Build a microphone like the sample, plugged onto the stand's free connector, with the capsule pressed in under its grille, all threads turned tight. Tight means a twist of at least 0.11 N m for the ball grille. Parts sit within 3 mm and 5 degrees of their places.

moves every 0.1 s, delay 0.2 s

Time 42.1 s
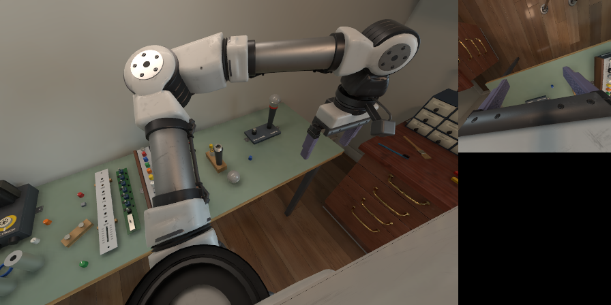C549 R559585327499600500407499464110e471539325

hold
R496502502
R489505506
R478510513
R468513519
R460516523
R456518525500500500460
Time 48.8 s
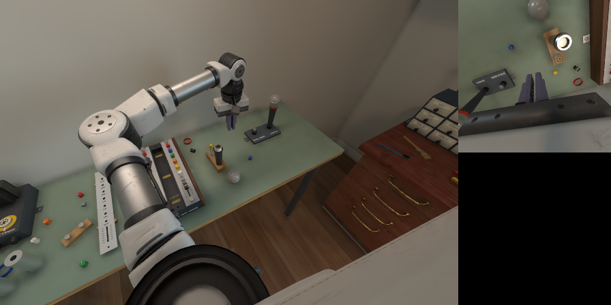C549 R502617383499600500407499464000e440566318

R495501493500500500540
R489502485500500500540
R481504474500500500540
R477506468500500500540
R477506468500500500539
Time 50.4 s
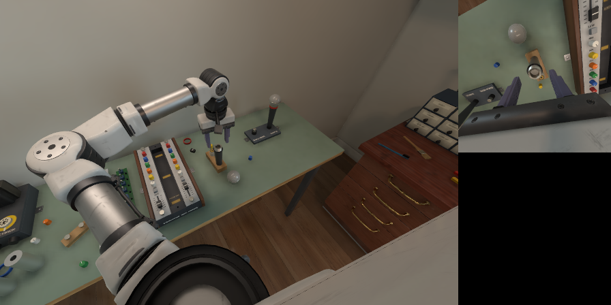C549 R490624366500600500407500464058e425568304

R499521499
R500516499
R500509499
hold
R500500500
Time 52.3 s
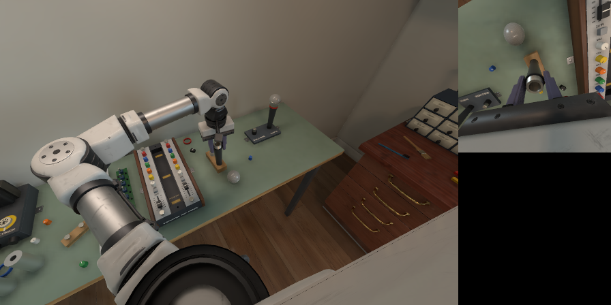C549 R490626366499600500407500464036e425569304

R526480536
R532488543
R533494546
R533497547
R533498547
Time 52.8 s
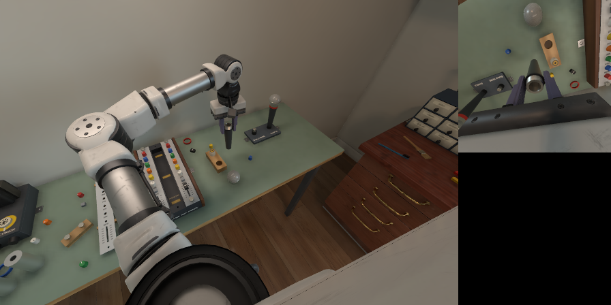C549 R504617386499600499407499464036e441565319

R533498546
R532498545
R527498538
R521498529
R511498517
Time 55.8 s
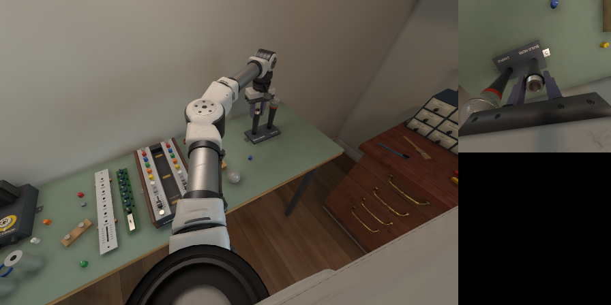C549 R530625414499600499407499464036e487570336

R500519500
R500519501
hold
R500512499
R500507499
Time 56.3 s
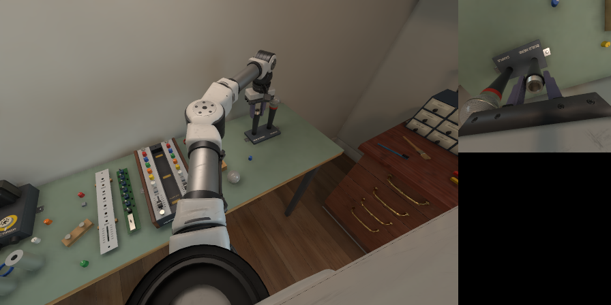C549 R530626415499600501407499464036e487571337

R500502499
R500499499
R500498499
hold
hold
R500498499499500501522
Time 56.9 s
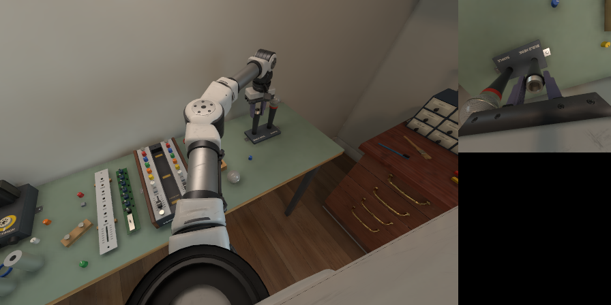C549 R530626414499600500407499464036e486570336

hold
hold
hold
hold
hold
R499501500500500500500
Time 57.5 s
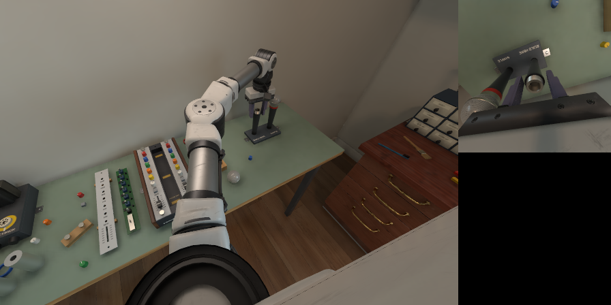C549 R530625414498600499407498464058e487570336

hold
hold
hold
R500492500
R500483500
R500476500
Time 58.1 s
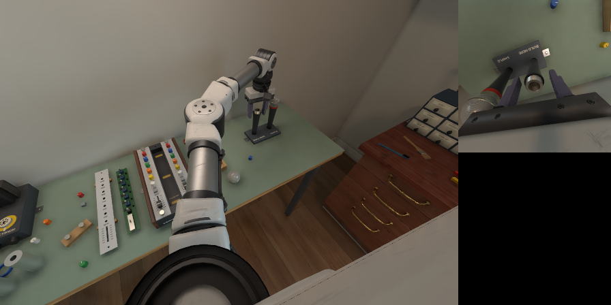C549 R530625414498600499407498464058e487570336

R500478499
R498480495
R494483489501499500500
R481487482502499501500
R467492479502498501500
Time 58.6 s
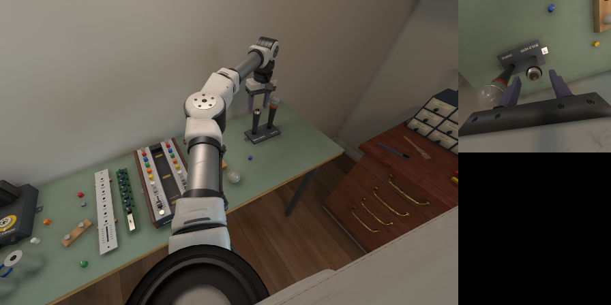C549 R530614412498600500407498464058e484564335

R454501480502498501500
R449510482502498501496
R447516485503498501500e447508480
R447519488503498501500e452511479
R447521491502498501500
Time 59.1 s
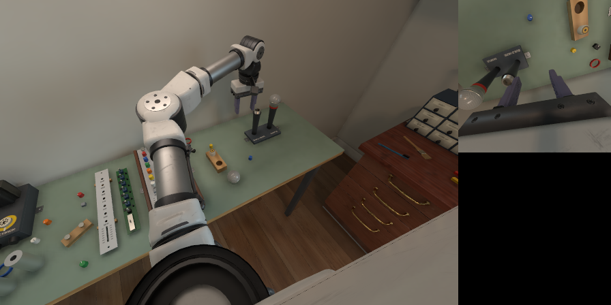C549 R510614403496600504408498461058e456563327

R448522493502498501500
R449524494503498501500
R449525495503497501500
R449527497503497501500
R450528499503498501500
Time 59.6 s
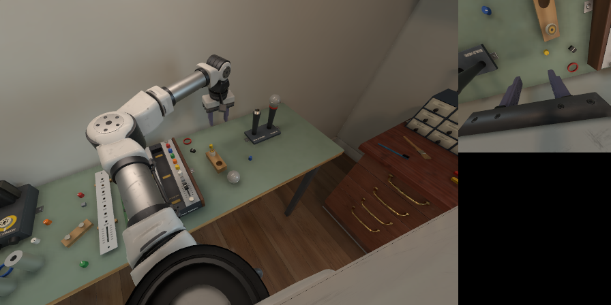C549 R484625399495599510410499457054e437569316

R451530501503498502500
R453531503503498502500
R458532507502498501500
R463531510502498501500
R476525512502499501500
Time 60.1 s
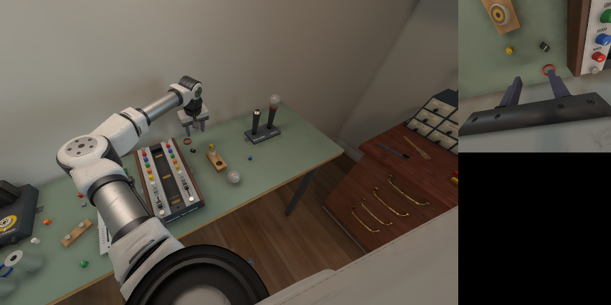C549 R459640399492599514411500454054e428577308

R487518511502499501500
R496510507
R499505502
R499502500
hold
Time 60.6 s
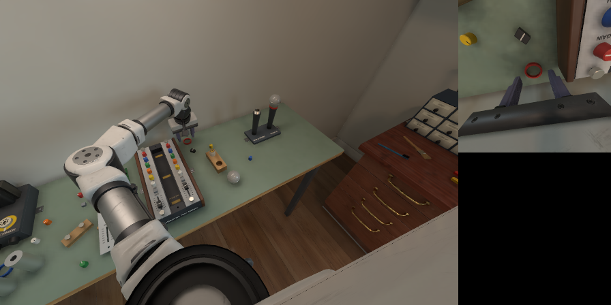C549 R450651403491598516412500452054e429581309

R500500500
hold
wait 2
R501505500
R502510500
R502512499
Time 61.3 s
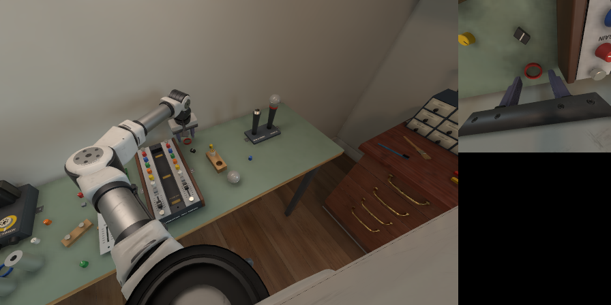C549 R450651403491598517412500452054e429582309

R501510499
R501506499
R500503500
hold
hold
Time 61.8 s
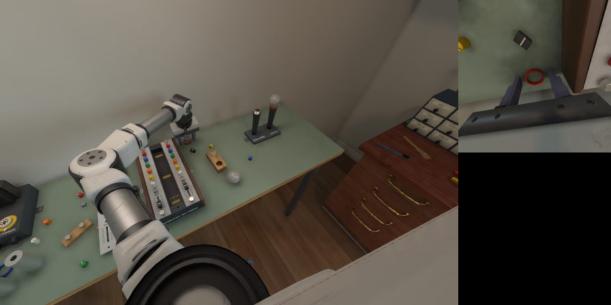C549 R450655403491598517412500452054e429584309

R500500500500500500482
hold
hold
hold
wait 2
R500500500500500500497
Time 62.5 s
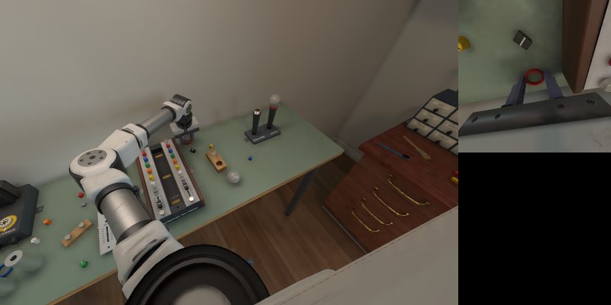C549 R450656403491598517412500452038e429584309

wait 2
R501495499500500500496
R502489497
R507481493
R514475489e494490494
R527468489
R537465491
R545466494
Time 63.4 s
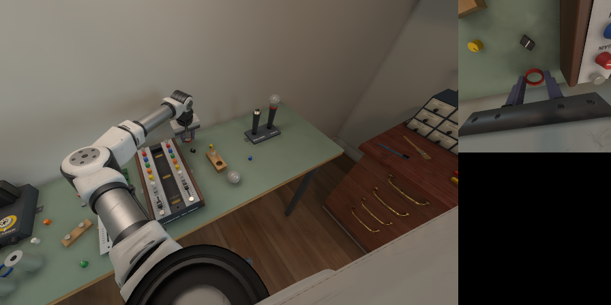C549 R456646399491598517412500452038e427579307

R549468497
R551471500
R552473502
R552475504
R553476506
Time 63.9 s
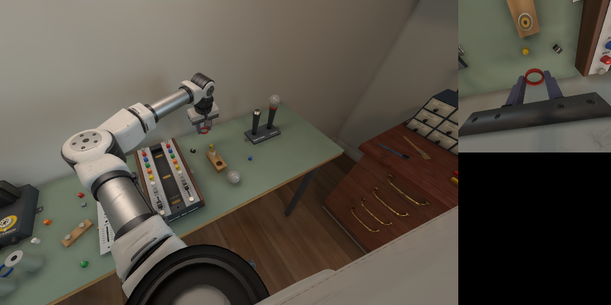C549 R481630398490598517412500452038e435570315

R553478508
R553479509
R553480511
R553482513
R553485517
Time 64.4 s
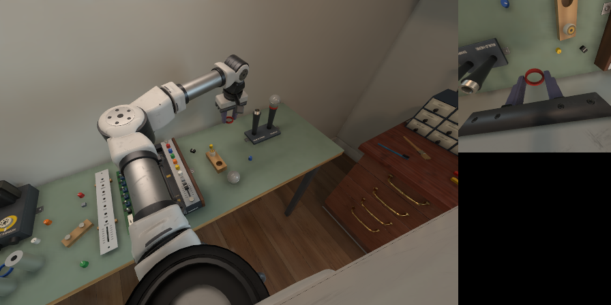C549 R505619402490598516412499452038e453564326

R550488519
R538495521
R525500521
R512503515
R504502508
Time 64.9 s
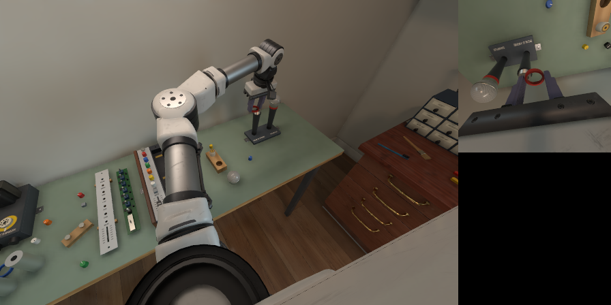C549 R528613411490598516412499452038e477563334

hold
R500501501
R500501500
hold
hold
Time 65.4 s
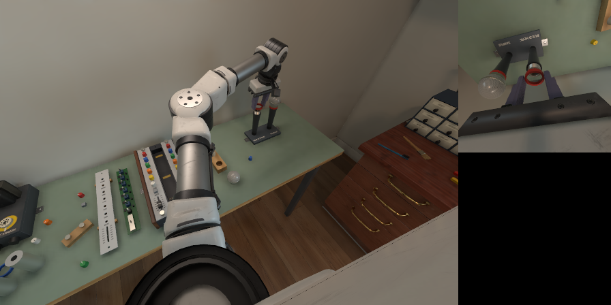C549 R530614414490598517412500452038e480563334

R500505500
R499511500
R499513500
R499511500
R500509500
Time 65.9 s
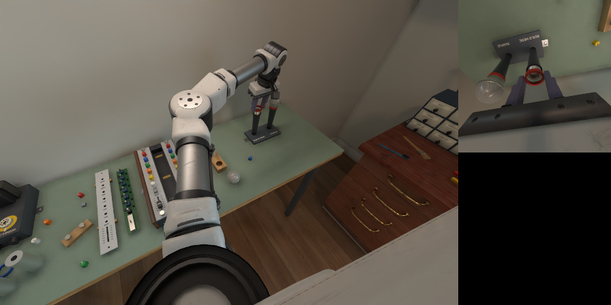C549 R530618414490598516412500452038e479565335

R500509500
hold
hold
hold
R500500500500500500516
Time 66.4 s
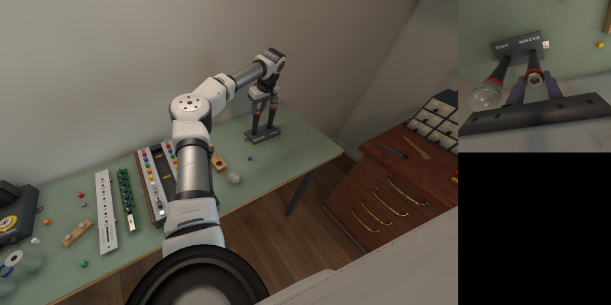C549 R530621414491598517412500452038e479566335

hold
hold
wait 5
R500492500
R498483499499500500500
R491478493499500499500
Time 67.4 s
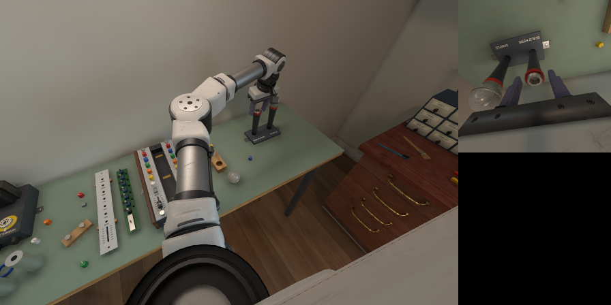C549 R530621414490598517412500452054e479566335

R482481487498500498500e476495494
R470491478497500498500
R462504472496500498488
R458513469496500498500
R458518469496500498500
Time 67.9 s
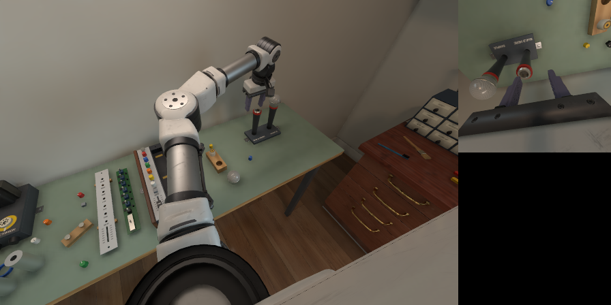C549 R521613408493599514412500452054e465563331

R458522469496500498500
R459525469495500498500
R460527470495500498500
R461529471496500498500
R462531472496500498500
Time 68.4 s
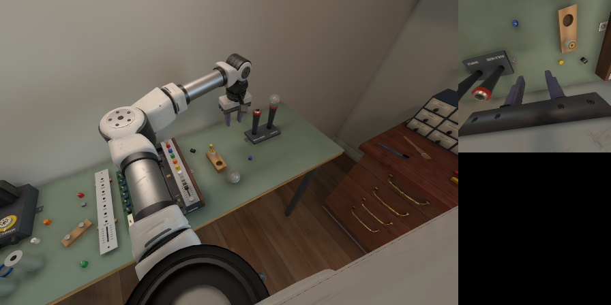C549 R500623392496600507412500452042e441569319

R465531474496500498500
R473528480496500499500
R482525487497500499500
R491516494
R497508498
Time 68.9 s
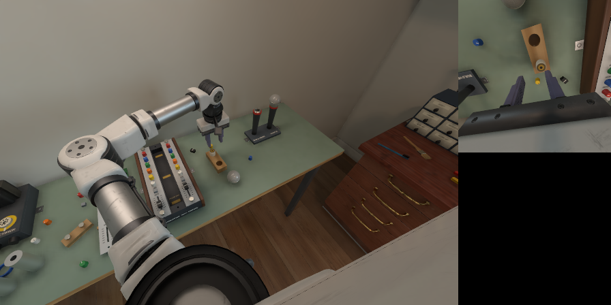C549 R483639379500600500412500452042e428577308

hold
R500501500
hold
R500500500
hold
hold
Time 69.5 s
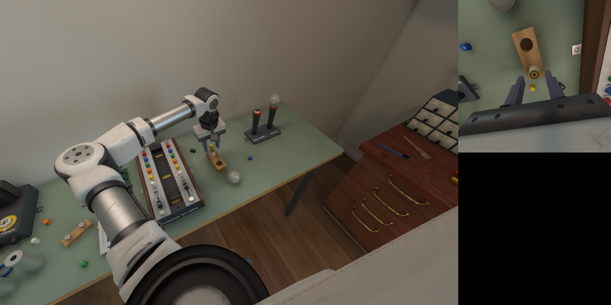C549 R482641378500600500412500452042e427578307

R500507500
R500515500
R500519499
R500516500
R500510500
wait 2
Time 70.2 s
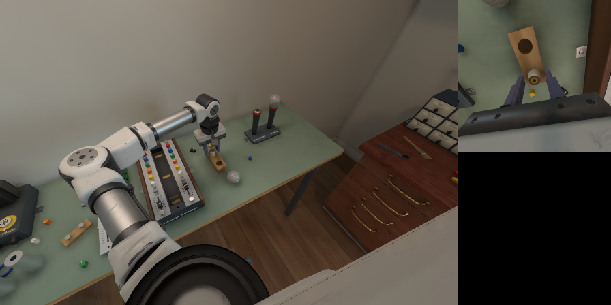C549 R482648378500600500412500452042e428581307

hold
R500500500500500500474
hold
hold
hold
hold
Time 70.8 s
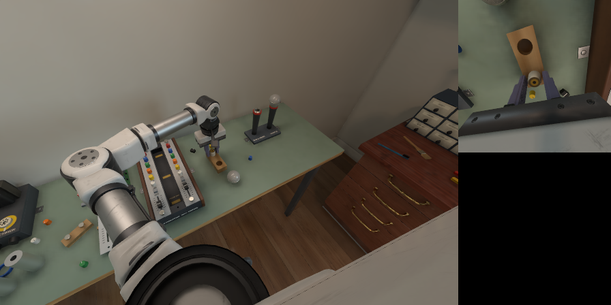C549 R482649378500600500412500452024e428581307

hold
hold
R500500500500500500490
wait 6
R500491500
R502481500
R508468505
R515462510e512486513
R523459518e520484519
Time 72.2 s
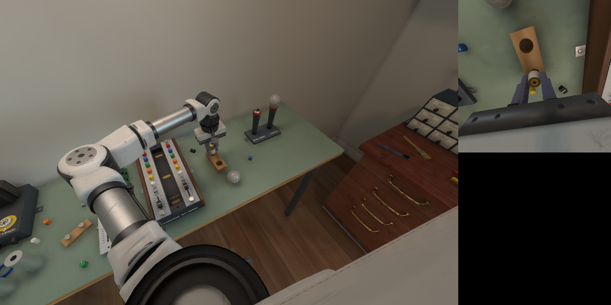C549 R483642379500600500412500452024e428578308

R530463522
R536466526
R538468528
R539472529
R539475530
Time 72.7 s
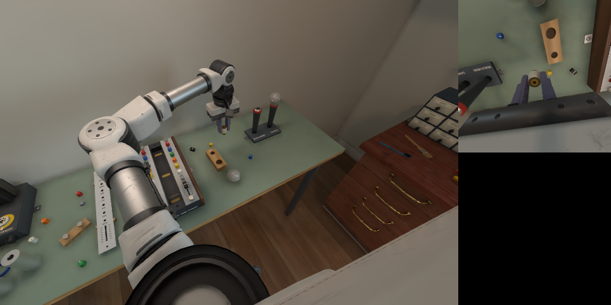C549 R498621390500600499412500452024e443568320

R540477530
R541479530
R542482531
R540486530
R534493525
